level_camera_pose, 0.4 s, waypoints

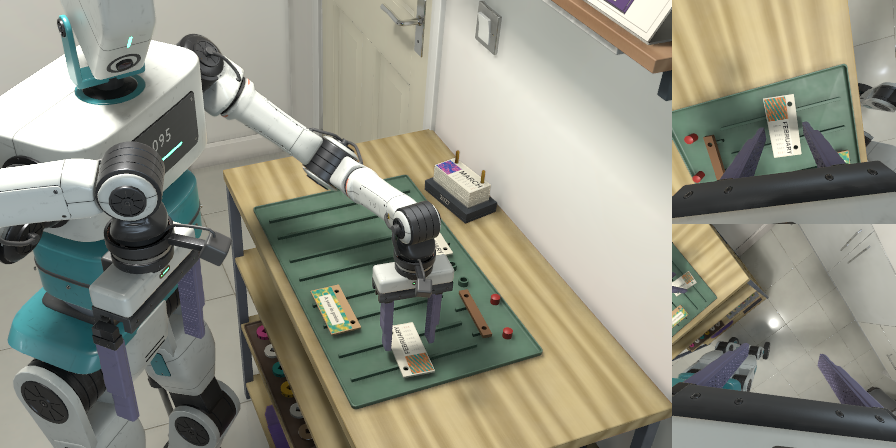R -197 744 693, 0 100 0, -41 0 -91, 128. L 133 1107 1099, 0 100 0, -97 0 -24, 68. Base. Camera 1149, 0 61 79, 100 0 0
R451686423500600500459500409128 L533777525500600500403500476068 B500500500

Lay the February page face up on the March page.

L534781525500600500403500475068
